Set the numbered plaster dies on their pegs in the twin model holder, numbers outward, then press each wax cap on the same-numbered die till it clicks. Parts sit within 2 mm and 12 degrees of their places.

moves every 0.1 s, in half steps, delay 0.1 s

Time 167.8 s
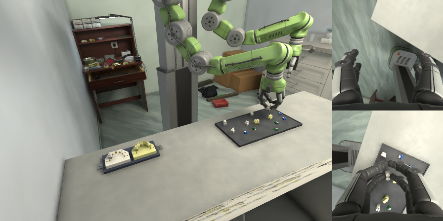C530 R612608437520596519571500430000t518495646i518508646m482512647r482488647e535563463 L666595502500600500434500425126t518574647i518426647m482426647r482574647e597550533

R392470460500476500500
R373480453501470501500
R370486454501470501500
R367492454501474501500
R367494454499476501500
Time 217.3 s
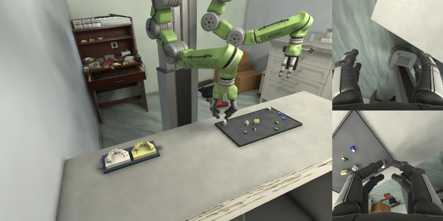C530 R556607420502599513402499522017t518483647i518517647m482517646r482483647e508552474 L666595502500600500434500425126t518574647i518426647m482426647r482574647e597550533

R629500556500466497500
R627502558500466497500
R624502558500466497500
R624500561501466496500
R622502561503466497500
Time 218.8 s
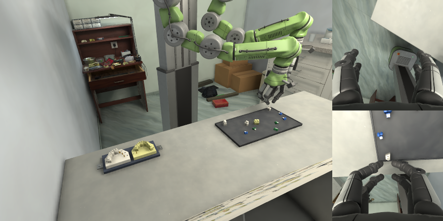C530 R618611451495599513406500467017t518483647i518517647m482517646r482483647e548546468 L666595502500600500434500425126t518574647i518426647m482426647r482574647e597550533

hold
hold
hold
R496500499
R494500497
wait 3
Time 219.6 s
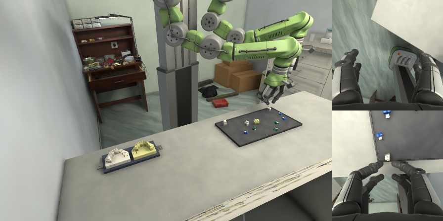C530 R617611450495599513406500467017t518483647i518517647m482517646r482483647e547547468 L666595502500600500434500425126t518574647i518426647m482426647r482574647e597550533

R497508503
R497516503501498499500
R496522502
R497522500
R497522500
R497516500
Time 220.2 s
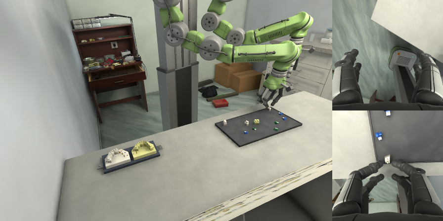C530 R617615451495599514406500466017t518483647i518517647m482517646r482483647e547548468 L666595502500600500434500425126t518574647i518426647m482426647r482574647e597550533

R497514500
R497510500
hold
hold
hold
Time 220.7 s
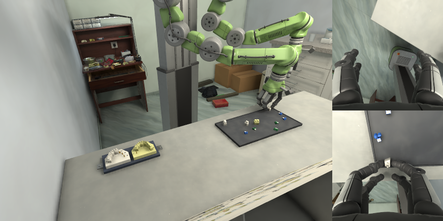C530 R617619451495599514406500466017t518483647i518517647m482517646r482483647e547549467 L666595502500600500434500425126t518574647i518426647m482426647r482574647e597550533

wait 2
Rt500505500i500495500m500495500r500505500
hold
Rt500505500i500495500r500505500
Rt500501500i500499500r500502500
Rt500505498i500493497m500495498r500506498
Rt500509496i500486494m500489495r500511495
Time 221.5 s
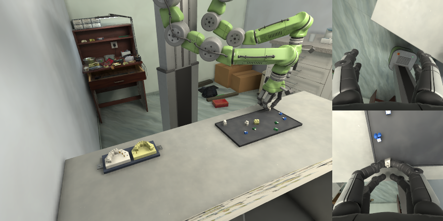C530 R617619451496599514406500466010t518487647i518514647m482512646r482488647e547549467 L666595502500600500434500425126t518574647i518426647m482426647r482574647e597550533

Rt500512494i500483492m500485493r500515493
Rt500511495m500489495r500511495
R497496500t500512495i500483493m500490496
R497492500r500510496
R497488500
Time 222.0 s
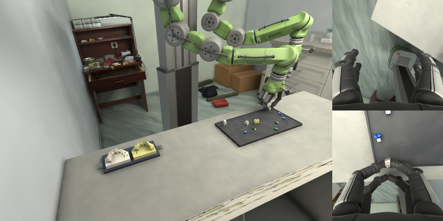C530 R617619451495599514406500466007t518489646i518512646m482506644r482494644e547549467 L666595502500600500434500425126t518574647i518426647m482426647r482574647e597550533

R499484501
R499486501
hold
hold
hold
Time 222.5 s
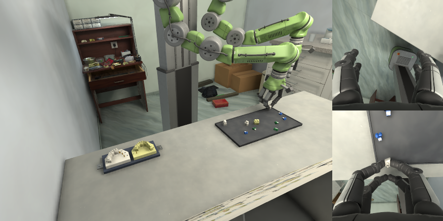C530 R617616451496599513406500466007t518489646i518512646m482506644r482495644e547548468 L666595502500600500434500425126t518574647i518426647m482426647r482574647e597550533

R497482500
R493466499
R481458491500502500500
R466464481500508500500
R435472463499522501500
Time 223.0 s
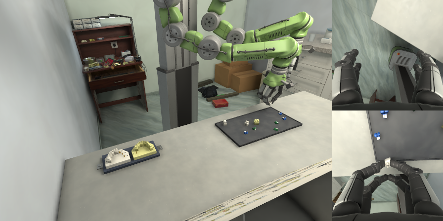C530 R616611450496599514406500467007t518489646i518512646m482506644r482495644e546547468 L666595502500600500434500425126t518574647i518426647m482426647r482574647e597550533

R408482448499534501500
R387488439501544501500
R380490438501550501500
R378494439500552503500
R378496442500550503500
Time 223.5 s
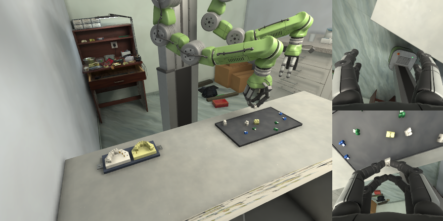C530 R591606435501599514400501502007t518489646i518512646m482506644r482495644e527551468 L666595502500600500434500425126t518574647i518426647m482426647r482574647e597550533

R378498442500550503500
R378498442499550501500
R376498442499552501500
R374498444500552503500e459498519
R374500446500550503500e468496516
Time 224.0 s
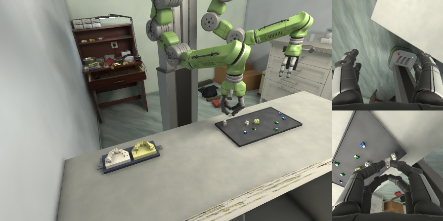C530 R560605420507599512411501546007t518489646i518512646m482506644r482495644e510554472 L666595502500600500434500425126t518574647i518426647m482426647r482574647e597550533

R374500446500550503500e476498510
R374502446500550503500e482502505
R376500448500552503500e484500496
R374500449500552503500e487500488
R374500449499550501500e487498479
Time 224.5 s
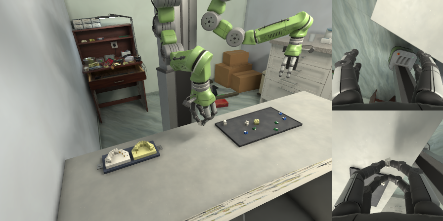C530 R528605406512599509440500580007t518489646i518512646m482506644r482495644e504554475 L666595502500600500434500425126t518574647i518426647m482426647r482574647e597550533

R372500449499550501500
R372500452500550503500
R372500452500550503500
R372502452500552503500
R370502454500552503500
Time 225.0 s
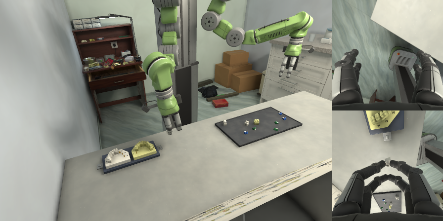C530 R496605392515599504481499598006t518489646i518512646m482506644r482495644e499553467 L666595502500600500434500425126t518574647i518426647m482426647r482574647e597550533

R370502456499550501500
R372500458499550501500
R376500462500548503500
R389502469500540503500
R407504475499532501500
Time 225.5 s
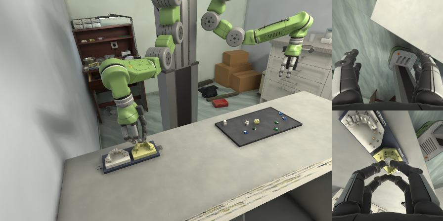C530 R464605381515599498524498597006t518489646i518512646m482506644r482495644e488552453 L665595501500600500434500425126t518574647i518426647m482426647r482574647e597550533

R433504483499520501500
R457504490
R479502496
R494498500499502501500
hold
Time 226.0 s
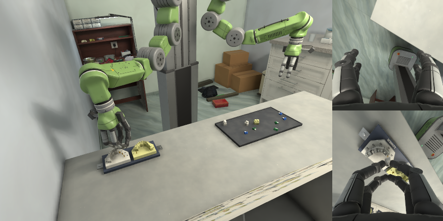C530 R452607377514599496535499594006t518489646i518512646m482506644r482495644e481550447 L665595501500600500434500425126t518574647i518426647m482426647r482574647e597550533

R501498501499500501500
hold
R500500503
hold
hold
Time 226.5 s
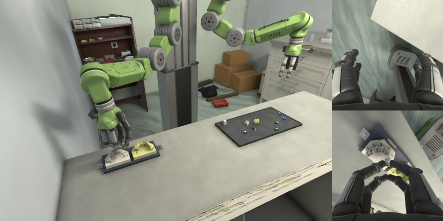C530 R452607377513599496535499594006t518489646i518512646m482506644r482495644e481550447 L665595501500600500434500425126t518574647i518426647m482426647r482574647e597550533

hold
hold
R502498504
R503498506
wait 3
R500506500
R500514500
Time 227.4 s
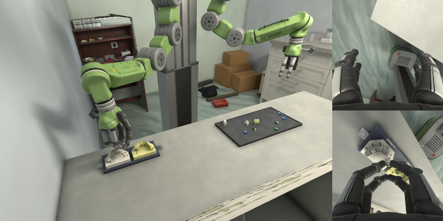C530 R452607378513599496535499593006t518489646i518512646m482506644r482495644e481550448 L665595501500600500434500425126t518574647i518426647m482426647r482574647e597550533

R501518501
R500516503
R497512503
R496510504
R497508503
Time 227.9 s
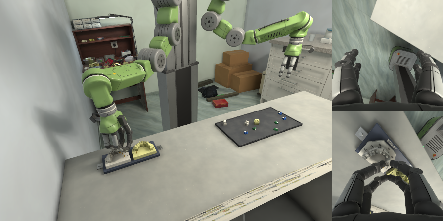C530 R452611377514599496535499594006t518489646i518512646m482506644r482495644e481552447 L665595501500600500434500425126t518574647i518426647m482426647r482574647e597550533

R500508503
R500510503
R500510503
R500506503
hold
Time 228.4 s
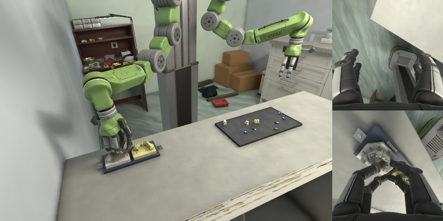C530 R452614377513599496536499593006t518489646i518512646m482506644r482495644e481552448 L665595501500600500434500425126t518574647i518426647m482426647r482574647e597550533

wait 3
Rt500505498i500491497m500495498r500505498
Rt500499500i500499500m500499500r500501500
Ri500501500m500501500r500499500
Rt500499500i500502500m500502500r500498500
Rt500498500i500502500m500502500r500498500
Rt500497500i500503500m500503500r500497500
Rt500496500i500504500m500503500r500497500
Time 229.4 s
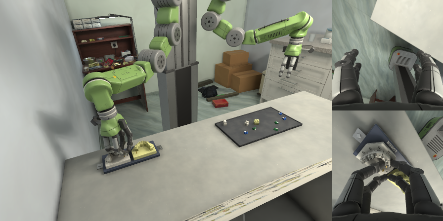C530 R452614378513599496535499593011t518487647i518514647m482508645r482492645e481553448 L665595501500600500434500425126t518574647i518426647m482426647r482574647e597550533

Rt500498500i500502500m500504500r500495500
Rm500505501r500494501
Rm500505502
Rr500496502
Rm500503501r500497501
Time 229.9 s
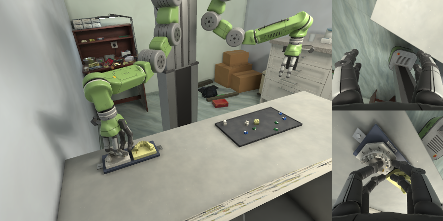C530 R452614378513599496535499593017t518483647i518517647m482513645r482487645e481553448 L665595501500600500434500425126t518574647i518426647m482426647r482574647e597550533

hold
hold
R500482503
R503464503
R511456505500498500500
R529460511500490500500
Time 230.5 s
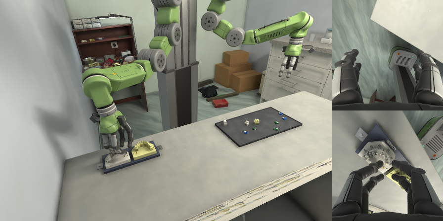C530 R452610378513599495535500594017t518483647i518517647m482517646r482483646e481552448 L665595501500600500434500425126t518574647i518426647m482426647r482574647e597550533

R561470523501472501500
R591478532500454503500
R614486540502438504500
R626488545502430504500
R628492545500428503500
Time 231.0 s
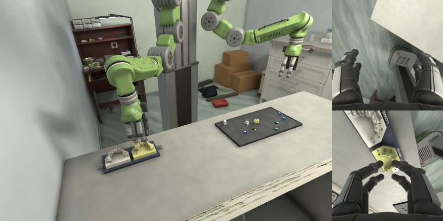C530 R473604385511599500500500600017t518483647i518517647m482517646r482483646e490552455 L665595501500600500434500425126t518574647i518426647m482426647r482574647e597550533

R628496545500428503500
R628498545500428503500
R628498545499428501500
R628500545500428500500
R628502545499428501500
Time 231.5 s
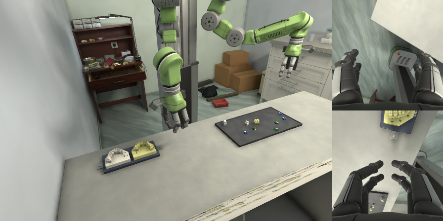C530 R506603396505600505440500580017t518483647i518517647m482517646r482483646e501552469 L666595502500600500434500425126t518574647i518426647m482426647r482574647e597550533

R628502545497428500500
R628502545497428500500
R628502545497430500500
R628504545499430499500e518492498 Le500502500
R628506545497430497500
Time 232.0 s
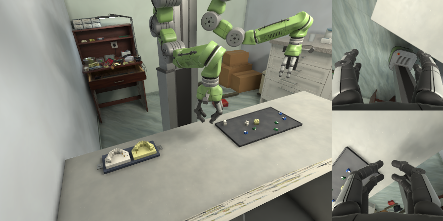C530 R539603408500600504404498529017t518483647i518517647m482517646r482483646e505551475 L666595502500600500434500425126t518574647i518426647m482426647r482574647e597550533

R628508545497430497500
R627510544497430497500
R620514542497434497500
R600520534498444496500
R577526526498458496500
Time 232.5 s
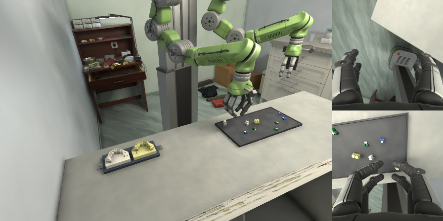C530 R570606419498600501405498469017t518483647i518517647m482517646r482483646e514550471 L666595502500600500434500425126t518574647i518426647m482426647r482574647e597550533

R546526516498476496500
R520524508498490496500
R504514504
hold
hold
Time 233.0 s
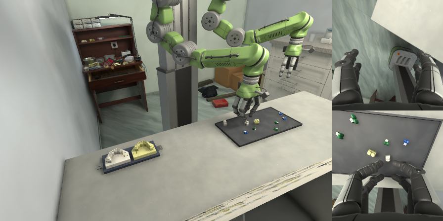C530 R579611423500600500411500455017t518483647i518517647m482517646r482483646e518552470 L666595502500600500434500425126t518574647i518426647m482426647r482574647e597550533

hold
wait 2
R499500499
R497500497
R496500499
hold
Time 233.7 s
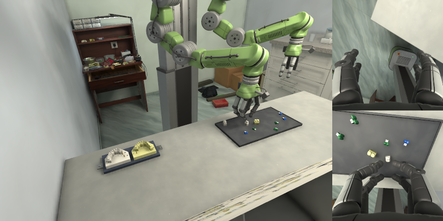C530 R579612422500600500411500455017t518483647i518517647m482517646r482483646e518552470 L666595502500600500434500425126t518574647i518426647m482426647r482574647e597550533

hold
hold
R499508501
R499518501
R499524501
R497524500
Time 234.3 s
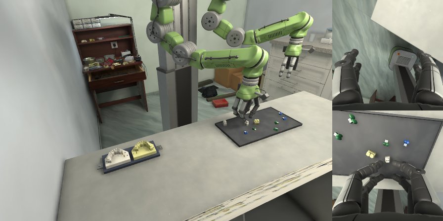C530 R579613422500600500411500455017t518483647i518517647m482517646r482483646e518553470 L666595502500600500434500425126t518574647i518426647m482426647r482574647e597550533

R497522500
R496518502
R499512501
R499510501
hold
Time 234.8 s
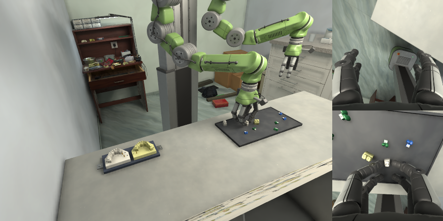C530 R579619422500600500411500455017t518483647i518517647m482517646r482483646e518554470 L666595502500600500434500425126t518574647i518426647m482426647r482574647e597550533

hold
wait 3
Rt500505500i500495500m500495500r500505500
hold
Rt500505500i500495500
Rt500501500i500499500
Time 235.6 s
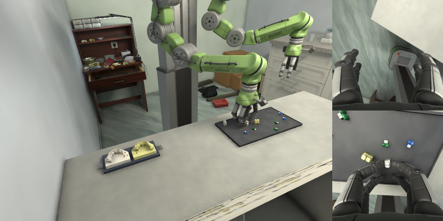C530 R579620422500600500411500455011t518487647i518514647m482514647r482486647e518555470 L666595502500600500434500425126t518574647i518426647m482426647r482574647e597550533

Rt500504498i500492497m500495498r500505498
Rt500509496i500486494m500489495r500511495
Rt500512495i500482492m500485493r500515493
Rt500511495m500489495r500511495
R499496501t500512495m500490496r500510496
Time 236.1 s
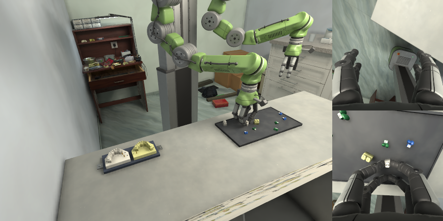C530 R579620422500600500411500455008t518488646i518512646m482506644r482494644e518555470 L666595502500600500434500425126t518574647i518426647m482426647r482574647e597550533

R499492501
R499488501
R497486500
R497488500
hold
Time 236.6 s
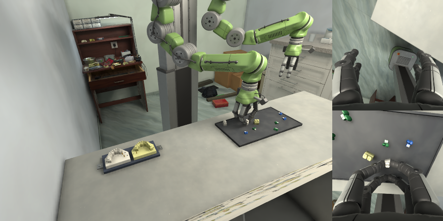C530 R579618422500600500411500455007t518489646i518512646m482506644r482494644e518554470 L666595502500600500434500425126t518574647i518426647m482426647r482574647e597550533

hold
R499498501
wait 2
R497482500
R496462499
R481450493500510500500
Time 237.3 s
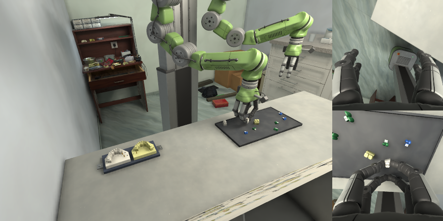C530 R579616422500600500411500455007t518489646i518512646m482506644r482494644e518554470 L666595502500600500434500425126t518574647i518426647m482426647r482574647e597550533

R462450488501522501500
R433458478501542501500
R410468467500558500500
R396480461499568501500
R390486462500572503500
